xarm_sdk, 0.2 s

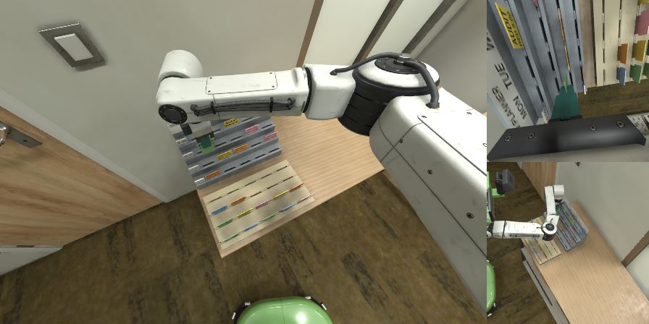R 813 287 167, 0 0 -100, -93 -37 1, 1. Base. Head -4 62. Camera 507 190 596, 47 -4 -88, -8 -100 0
arm.set_servo_cartesian([812.6, 287.2, 167.0, 179.6, -0.1, -68.1])
arm.set_gripper_position(9)
base.move(0.0, 0.0, 0.0)
head.move(-4.3, 61.9)

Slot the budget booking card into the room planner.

arm.set_servo_cartesian([833.1, 311.4, 159.0, 180.1, -0.2, -68.0])
arm.set_gripper_position(0)
base.move(-0.1, 0.0, 0.0)
head.move(-4.4, 61.9)
